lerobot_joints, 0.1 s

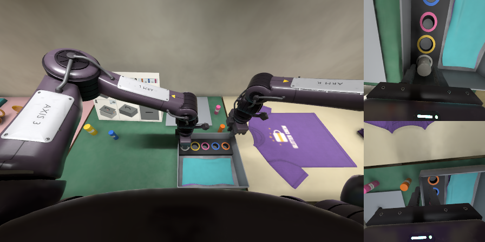R joints 110 52 -125 113 -68 3 58, 431 -248 127, 0 0 -100, -100 0 0, 22. L joints 97 6 -116 100 -64 3 92, 396 -17 82, 0 0 -100, -100 -1 0, 45. Torso joints 781. Base. Head 0 55. Camera 128 -3 661, 57 0 -82, 0 -100 0
{"right_j1.pos": 110.0, "right_j2.pos": 52.4, "right_j3.pos": -125.1, "right_j4.pos": 113.2, "right_j5.pos": -67.7, "right_j6.pos": 3.4, "right_j7.pos": 57.9, "right_grip.pos": 20, "left_j1.pos": 97.5, "left_j2.pos": 6.4, "left_j3.pos": -116.4, "left_j4.pos": 99.6, "left_j5.pos": -63.6, "left_j6.pos": 2.7, "left_j7.pos": 92.5, "left_grip.pos": 41, "t1.pos": 781.4, "forward.pos": 0.0, "left.pos": 0.0, "turn_left.pos": 0.0, "pan.pos": -0.1, "tilt.pos": 54.9}

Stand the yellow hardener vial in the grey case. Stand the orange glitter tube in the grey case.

{"right_j1.pos": 107.8, "right_j2.pos": 47.6, "right_j3.pos": -123.8, "right_j4.pos": 105.5, "right_j5.pos": -67.0, "right_j6.pos": 5.9, "right_j7.pos": 55.7, "right_grip.pos": 45, "left_j1.pos": 101.4, "left_j2.pos": 10.1, "left_j3.pos": -113.4, "left_j4.pos": 103.7, "left_j5.pos": -66.7, "left_j6.pos": 5.5, "left_j7.pos": 92.8, "left_grip.pos": 41, "t1.pos": 781.2, "forward.pos": 0.0, "left.pos": 0.0, "turn_left.pos": 0.0, "pan.pos": -0.1, "tilt.pos": 54.9}
